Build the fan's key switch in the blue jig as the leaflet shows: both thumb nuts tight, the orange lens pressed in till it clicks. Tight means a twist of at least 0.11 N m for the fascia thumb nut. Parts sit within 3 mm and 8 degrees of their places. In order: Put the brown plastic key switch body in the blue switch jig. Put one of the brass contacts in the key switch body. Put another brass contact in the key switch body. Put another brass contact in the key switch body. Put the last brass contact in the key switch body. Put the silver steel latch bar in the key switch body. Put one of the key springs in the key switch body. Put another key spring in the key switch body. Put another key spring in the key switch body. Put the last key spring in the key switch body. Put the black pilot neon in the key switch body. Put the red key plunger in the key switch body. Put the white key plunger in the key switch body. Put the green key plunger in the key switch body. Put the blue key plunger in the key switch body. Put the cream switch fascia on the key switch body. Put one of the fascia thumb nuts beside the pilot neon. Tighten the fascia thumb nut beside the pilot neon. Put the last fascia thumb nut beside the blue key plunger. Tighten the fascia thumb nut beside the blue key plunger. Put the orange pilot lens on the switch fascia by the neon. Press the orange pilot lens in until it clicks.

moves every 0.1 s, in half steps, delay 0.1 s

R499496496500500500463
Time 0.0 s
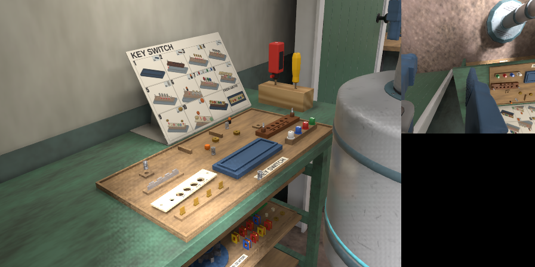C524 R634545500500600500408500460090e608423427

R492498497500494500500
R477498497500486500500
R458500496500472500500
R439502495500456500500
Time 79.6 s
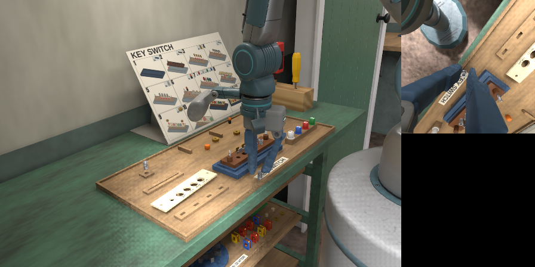C524 R526603425500600499408500539018e546447403

R503516497
R506512497
R504506499
R503502497
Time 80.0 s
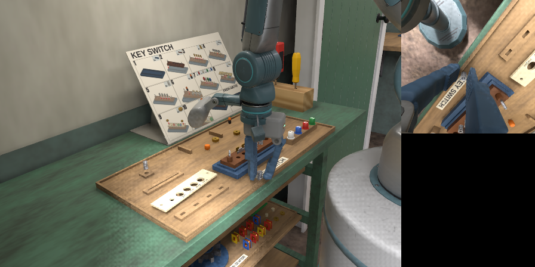C524 R526607425499600500408500539018e543450406

R501500499
hold
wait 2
R501498499500500500489
hold
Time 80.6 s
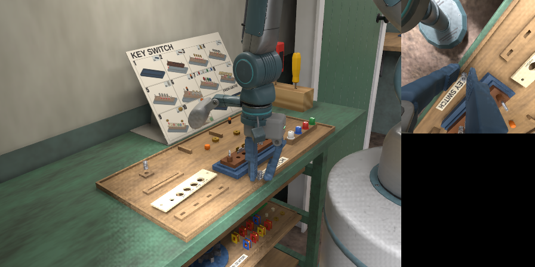C524 R526607425499600500408500539018e543451406

hold
hold
R501490499
R501476499500500500497
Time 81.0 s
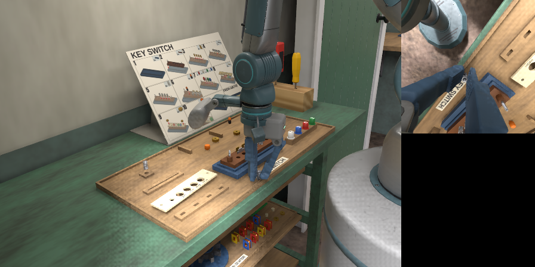C524 R526607425499600499408500539010e543451406

R503464509500486500500
R502454526500460500500
R501456541500434500500
R500462552500418500500
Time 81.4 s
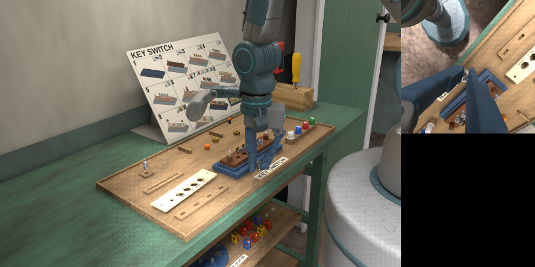C524 R526600427500600499404500527010e548446403

R500472558500410500500
R500478558500406500500
R502486554500412500500
R501496547500424500500
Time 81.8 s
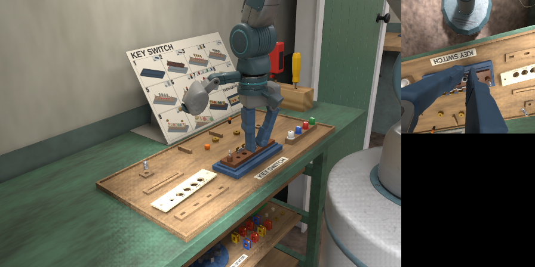C524 R526594439500600499407500463010e552445404

R502508534500444500500
R503514517500470500500
R501512504501490501500
hold
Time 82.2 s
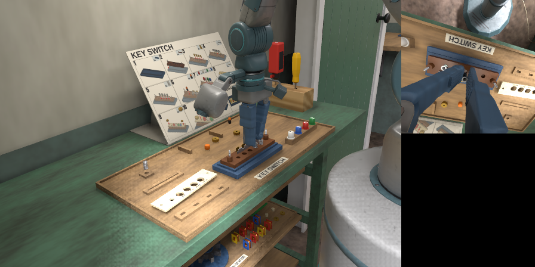C524 R526595447500600499431499428010e552448408

R501500499501500499500
R501498499
hold
hold
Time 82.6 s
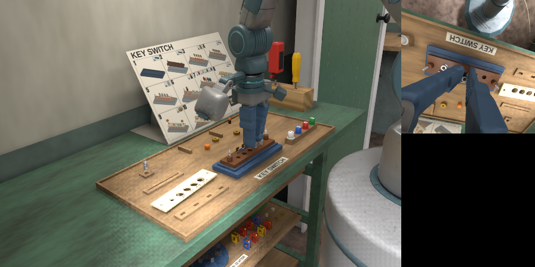C524 R526596447500600499431500427010e551448409

hold
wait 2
R503504500503500497500
R503510500509500494500
R500514497509500494500
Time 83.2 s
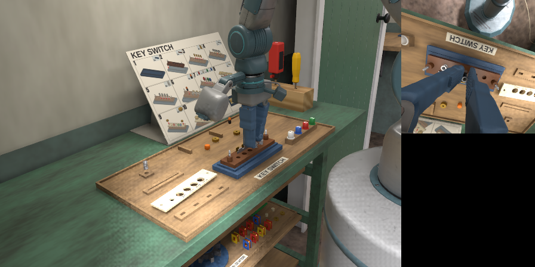C524 R526597447501600500431501427010e551449409

R499510496504500496500
R501506499
R503504500
R501502499
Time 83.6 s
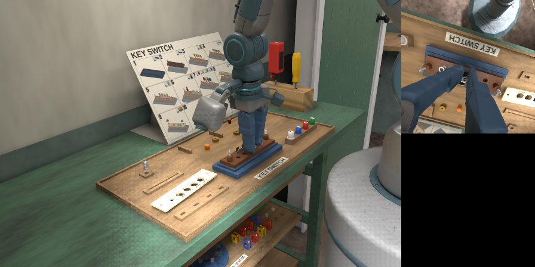C524 R526599447504600504431506428010e548450409

R500502497497500503500
R501500496494500506500
R503500497491500508500
hold
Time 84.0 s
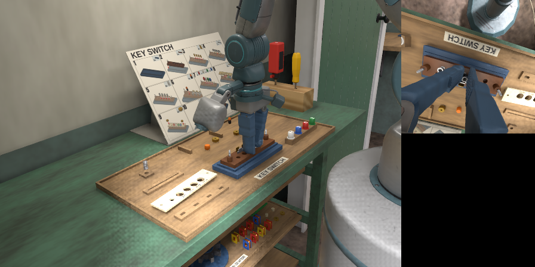C524 R526600447503600502431503428010e549450411

hold
R500498500
hold
R501498499500500500505
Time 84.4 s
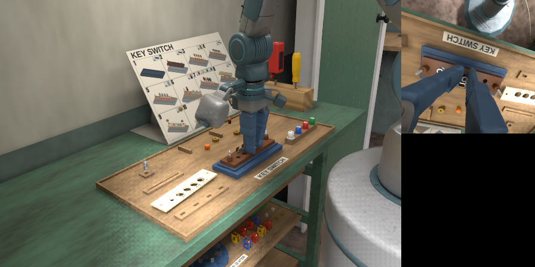C524 R526600447500600499431499427010e550451411

hold
hold
hold
R501496499
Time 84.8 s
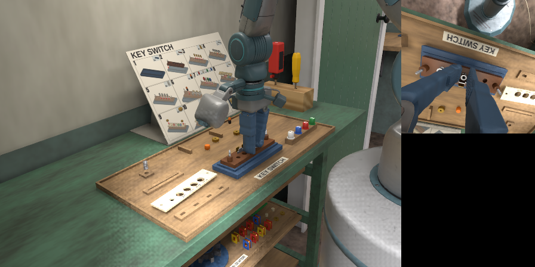C524 R526600447500600499431500427015e550451411

R501486499
R497474497500498500500
R486456497500486500500
R468448498501470501500
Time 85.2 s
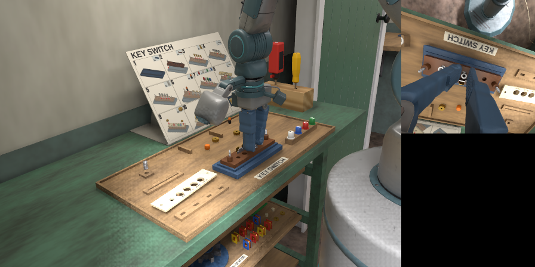C524 R526598447500600499432500427015e551449410

R438464499500444500500
R411486500500422500500
R397502500500410500500
R397508500499408501500
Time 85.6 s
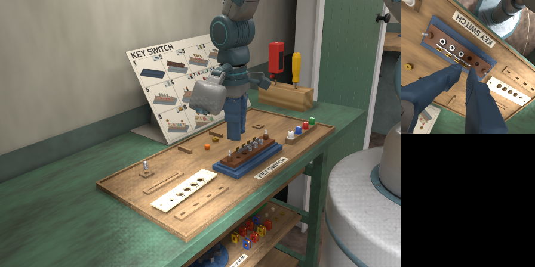C524 R513591447500600500464500407015e547448405

R400510500499408501500
R400510500500408503500
R400510500501408501500
R400510500501408501500
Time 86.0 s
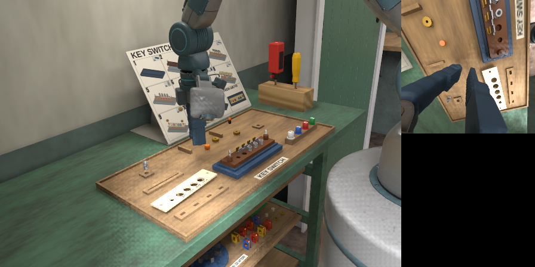C524 R491593447500600499532499405015e535455406

R404512501501412501500
R412512501500420503500
R428514500500434503500
R445516500501448501500
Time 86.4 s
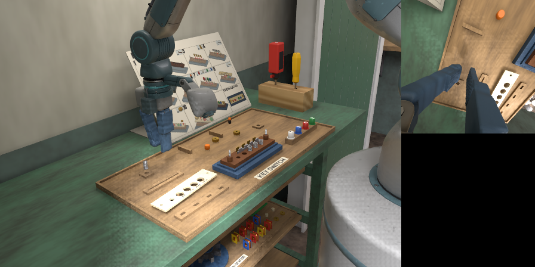C524 R470596447501600499583499444015e523464406

R469516499501468501500
R486514500500486503500
R497506500500496503500
hold
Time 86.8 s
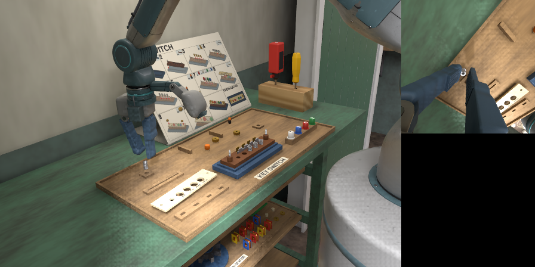C524 R462600447501600499595499468015e518470407

hold
hold
R501498499
hold
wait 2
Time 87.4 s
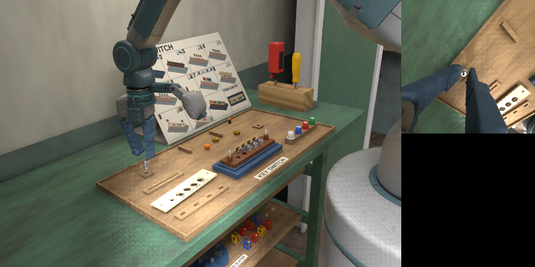C524 R461600447500600500595500469015e518470407

hold
hold
hold
R504496499
hold
hold
R503496500
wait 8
R501500496501500499504
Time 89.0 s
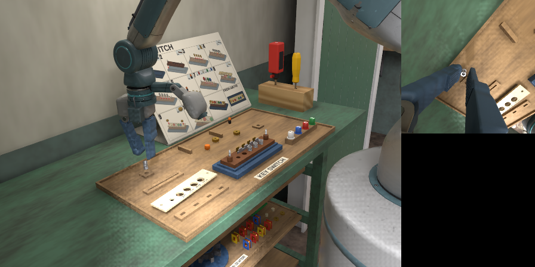C524 R462600447500600500595500469015e518470407

R502504493
R500508494
R503510497
R503516500
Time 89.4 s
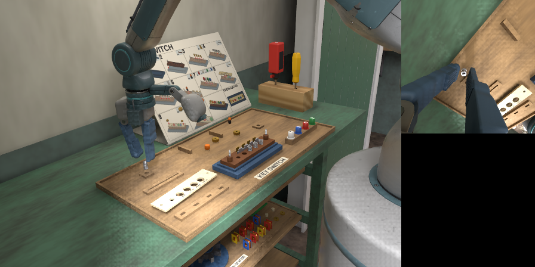C524 R461602446501600500595499469019e517470406

R504520499
R501518499
R500510500
R500506500
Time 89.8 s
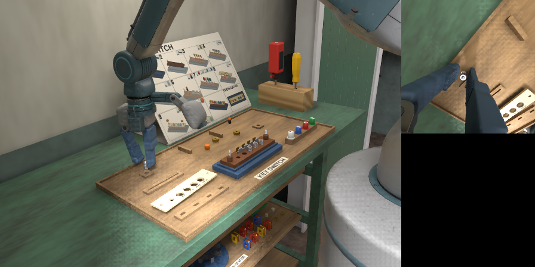C524 R461606446501600500595499469019e516473407

hold
R503500500
hold
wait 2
R501496499500500500489
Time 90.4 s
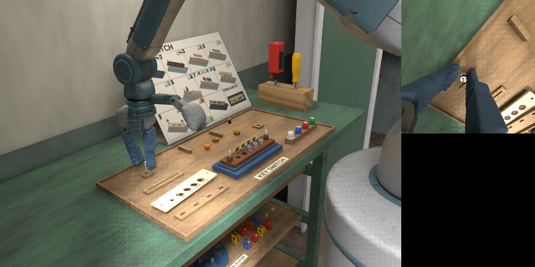C524 R461607447501600500595499469019e515474408

hold
hold
hold
R504490499
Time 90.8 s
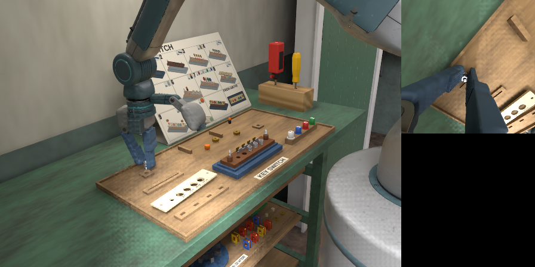C524 R461607447501600500595499469010e515474408

R504478499500500500497
R517466497500512500497
R540462495500536500500
R565462495500560500500
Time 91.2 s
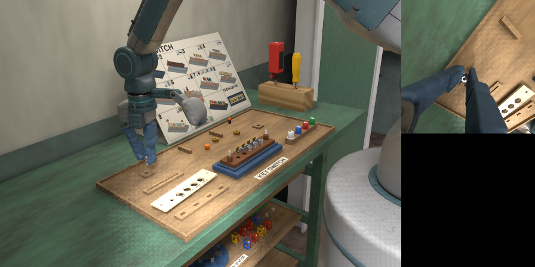C524 R463602446501600500593499462010e517471407

R585468493500578500500
R595472492500586500500
R598476492500590500500
R598478492500590500500
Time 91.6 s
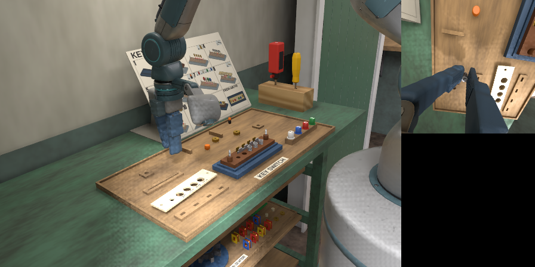C524 R481596445500600500556500417010e527460405

R598478492499590499500
R598476492499590499500
R599478493499590499500
R596482493500588500500
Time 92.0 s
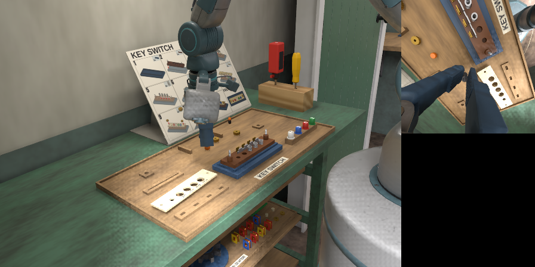C524 R501592444500600500492500400010e539451404

R592490495500584500500
R579504493499572499500
R558520494499554499500
R535526496501532499500
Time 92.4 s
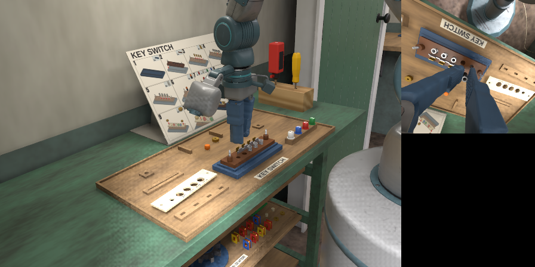C524 R519592443500600499439499421010e549446403

R517522497501512499500
R504514499
hold
hold
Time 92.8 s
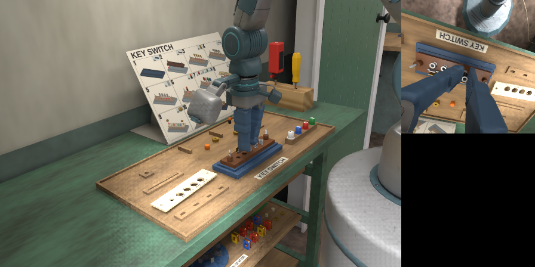C524 R522596443500600500431500427010e549448406

R501496499500500500500
hold
R501498499
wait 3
R501504499504500496500
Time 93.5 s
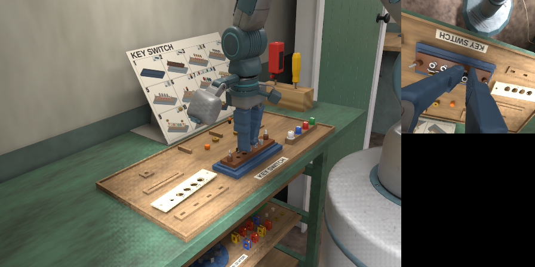C524 R522596443500600500431500427010e549448406

R503512500507500493500
R500514500507500493500
R500510500
R501506499
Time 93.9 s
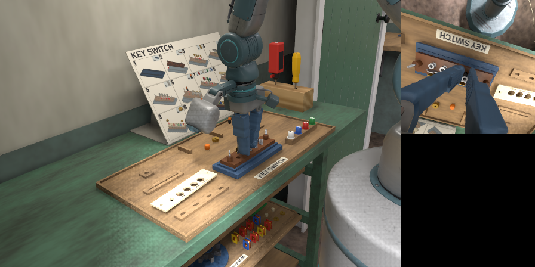C524 R522599443505600504432506427010e546449407

R503504497
R500502497
R500502497497500503500
R501500499494500506500
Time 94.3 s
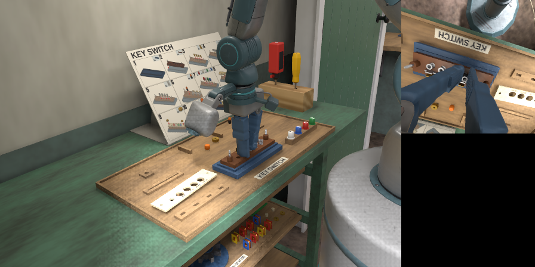C524 R522600443504600504432506427010e545450407

R503500500493500507500
R501500499494500506500
hold
hold
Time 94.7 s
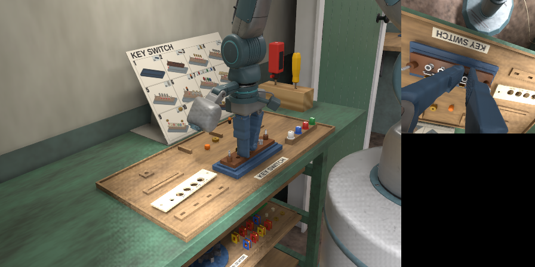C524 R522600443500600499431499427010e547450409

hold
R501498499500500500505
hold
hold
hold
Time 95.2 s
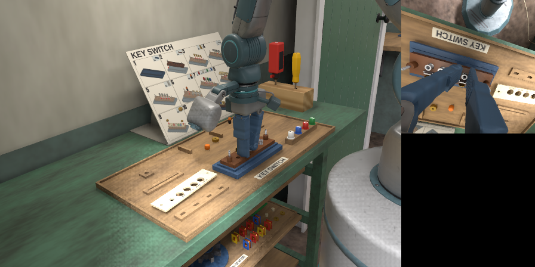C524 R522600443500600499431499427015e547450409

R503496497
R501484496
R499468504500498500500
R498454518501496501500
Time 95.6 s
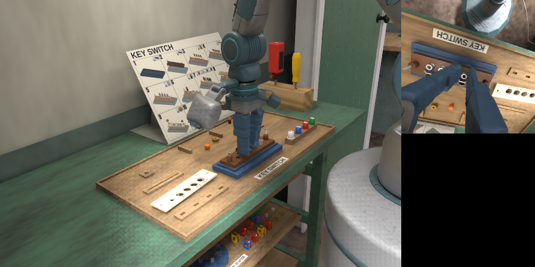C524 R522598442500600499431499427015e548449408

R498460547500490500500
R496478582500482500500
R494496612500476500500
R494506623500474500500
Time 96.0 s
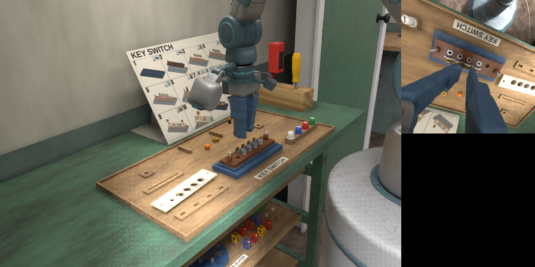C524 R521592455500600499439499421015e551448409

R494508626501474499500
R494510629501474499500
R494510626503474500500
R494510620503474500500
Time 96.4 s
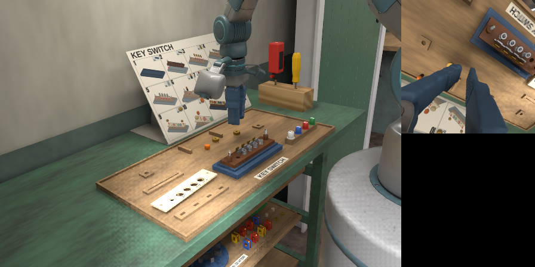C524 R519594483500600498456499410015e550459423

R495508607503476500500
R496510593503480500500
R496512576503484500500
R496514559503488500500
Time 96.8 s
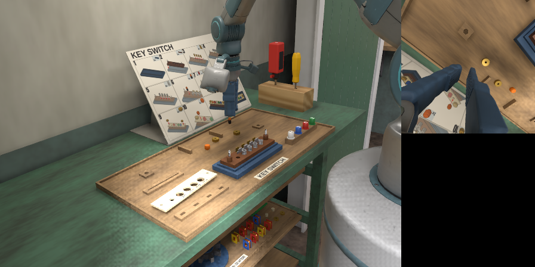C524 R518597505500600499471499404015e549472435

R496514540503492500500
R497514520501494501500
R498510507
hold
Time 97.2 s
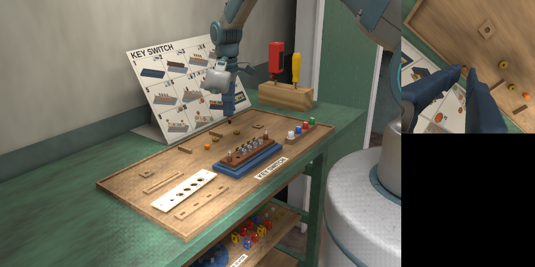C524 R517600513500600499477499403015e548481441

hold
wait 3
R499498499
hold
R500498497
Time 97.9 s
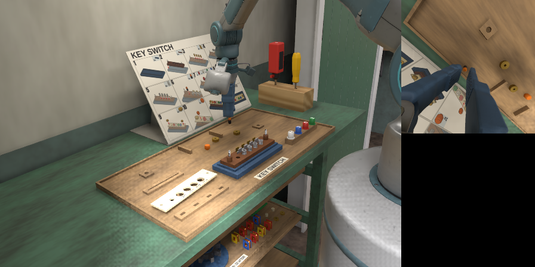C524 R517600513500600499477499403015e548481441

hold
R500498497
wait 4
R501506499501500499500
R501514499
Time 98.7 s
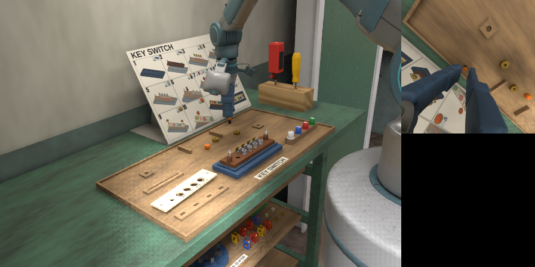C524 R517601513500600499477499403015e548481441

R501520499
R500518500
R501514501
R501510501
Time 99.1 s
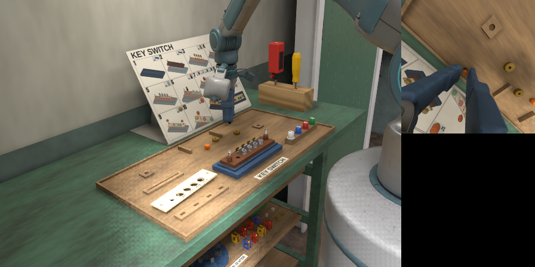C524 R517605513501600500477500403015e548484442

R503506500
R501502499
hold
hold
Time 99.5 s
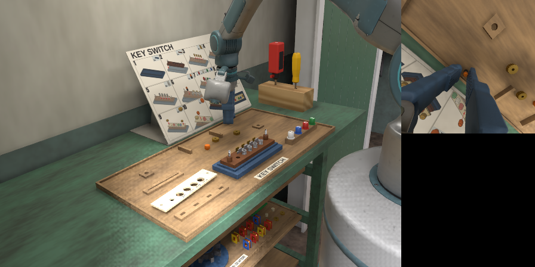C524 R517607513501600500477500403015e547485443

R500498497500500500491
hold
hold
hold
R501494499
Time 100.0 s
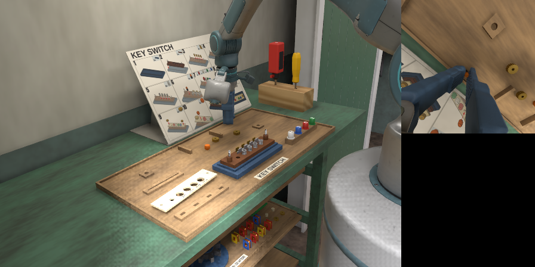C524 R517607513501600500477500403007e547485443

R501484499
R500472494500498500497
R502464473500490500500
R502464445497478500500
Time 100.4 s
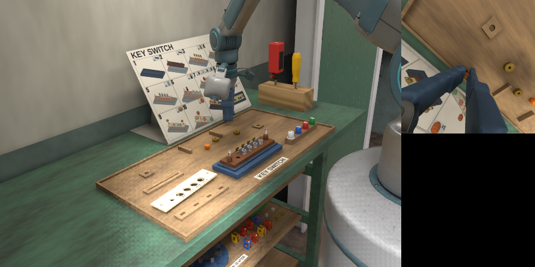C524 R517603513501600500478500402007e548483442

R501468415497464500500
R500474391497454500500
R502476376497448500500
R504476369496444499500
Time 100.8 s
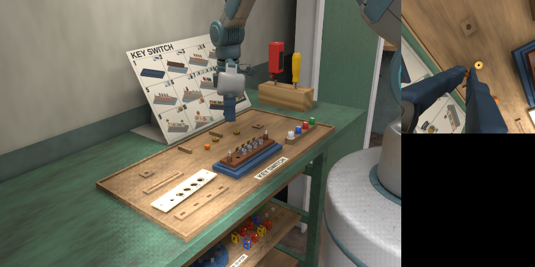C524 R517598494501600499507499400007e548470433

R504476366494442497500
R504478366493442498500
R505478370494446497500
R504480377494448497500
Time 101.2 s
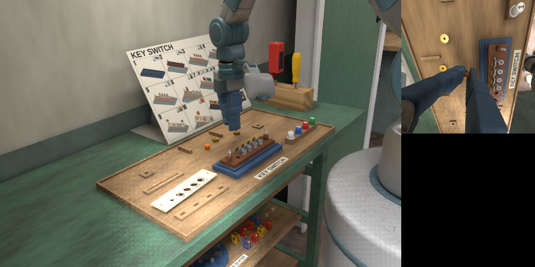C524 R518593466503600497547496412007e548456418

R503486391494454497500
R503496408494460497500
R503508428496470499500
R502518448497478500500
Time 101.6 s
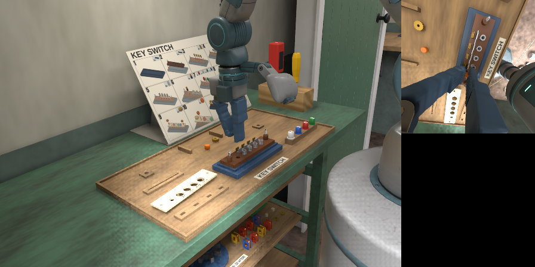C524 R518591444506600496573493432007e548448406

R503520472499488499500
R502516487499494499500
R501508496
hold
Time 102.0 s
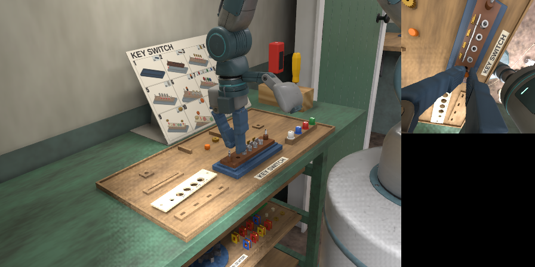C524 R518596439507600496578492438007e545449405

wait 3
R503498500
hold
R503498500
hold
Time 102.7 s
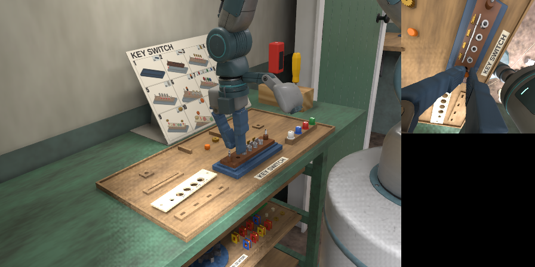C524 R518596439507600496578492438007e545449405

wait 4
R501506499503500506500
R501514499506502509500
R503514500504502507500
R503510500504500504500
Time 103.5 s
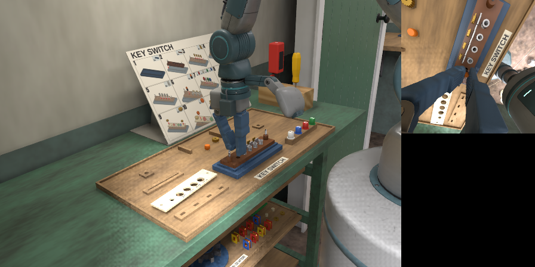C524 R518598439504600498578496438007e545449406

R503508497
R501504496
R501502499499500499500
R503500500497500497500
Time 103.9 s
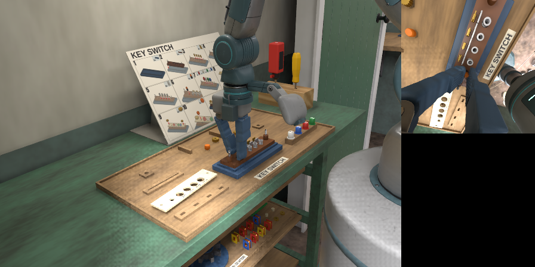C524 R518600439502600499578498438007e545450406

R504500499496500496500
R503500497494500494500
hold
hold
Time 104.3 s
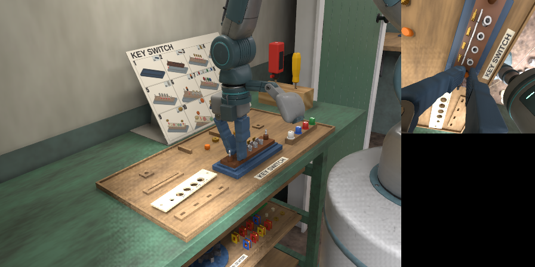C524 R519600439505600496578494438007e544451408

hold
R501498499500500500505
hold
hold
